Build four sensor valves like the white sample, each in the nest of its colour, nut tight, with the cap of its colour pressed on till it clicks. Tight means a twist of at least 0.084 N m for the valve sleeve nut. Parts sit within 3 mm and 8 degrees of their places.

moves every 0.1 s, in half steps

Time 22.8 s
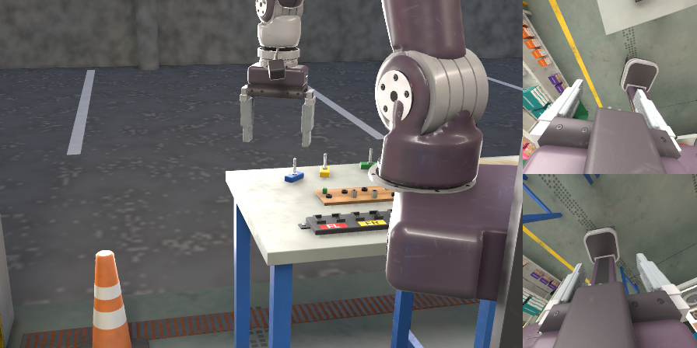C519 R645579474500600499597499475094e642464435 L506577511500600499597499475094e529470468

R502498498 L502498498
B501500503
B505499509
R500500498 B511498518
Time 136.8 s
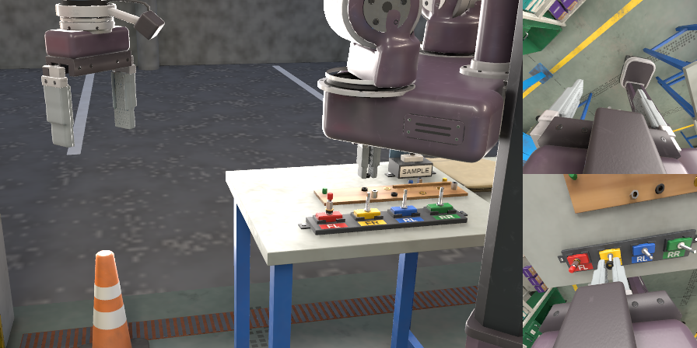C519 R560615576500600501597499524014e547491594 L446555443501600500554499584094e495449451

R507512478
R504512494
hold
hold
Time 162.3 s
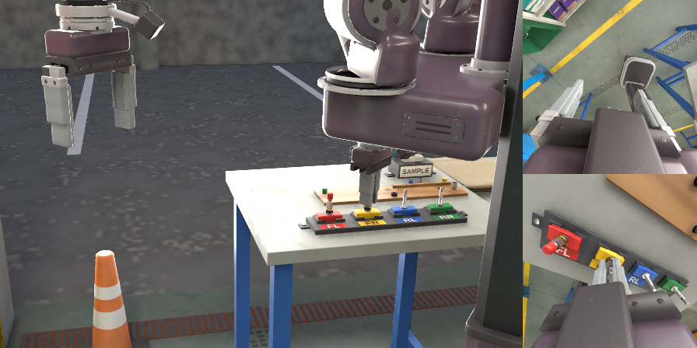C519 R560629573500600500572499570012e545508595 L446555443501600500554499584094e495449451

R502500500500620502500
R502500500500620502500
R502500500500618502500
R502500500500618502500
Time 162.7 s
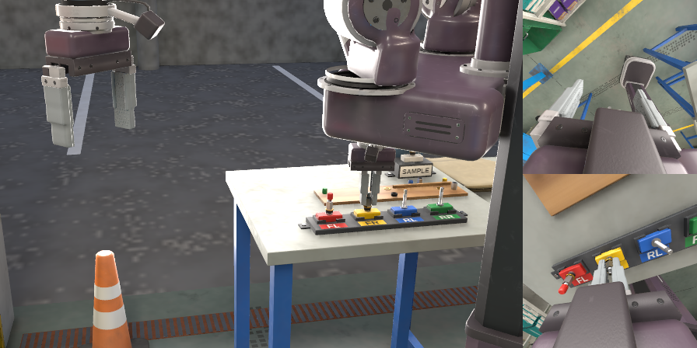C519 R560629573500600500599500489012e545507595 L446555443501600500554499584094e495449451

R502498500500618502500
R502498500500620502500
R502500500500620502500
R502500500500618502500
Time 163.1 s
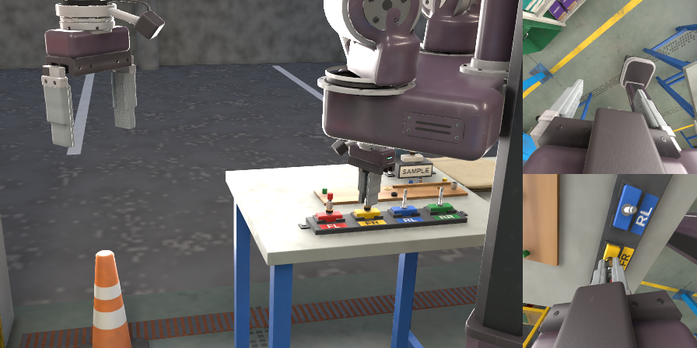C519 R560629573500600500555500417012e545507595 L446555443501600500554499584094e495449451

R502498500500618500500
R502498500500620500500
R502498500500620500500
R502500500500618500500
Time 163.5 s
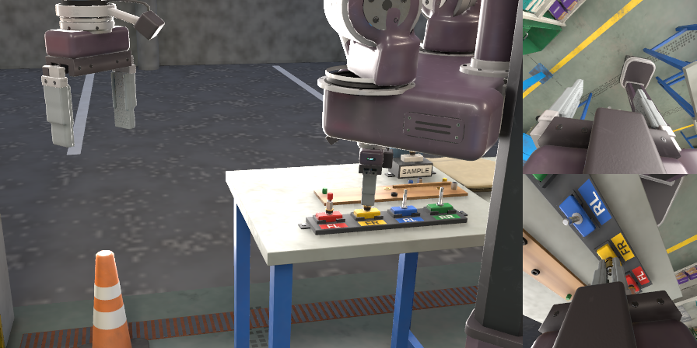C519 R560629573500600500471500404012e545507595 L446555443501600500554499584094e495449451

R504500500502610500500
R504498498502570500500
R502498498500526500500
hold
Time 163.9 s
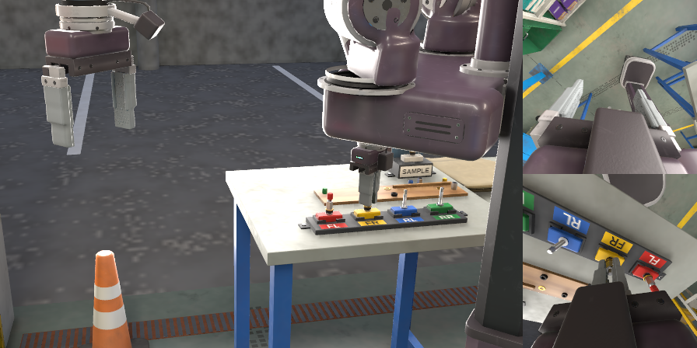C519 R560629573500600500434500425012e545507594 L446555443501600500554499584094e495449451

hold
R502500500500500500512
hold
R502498500
hold
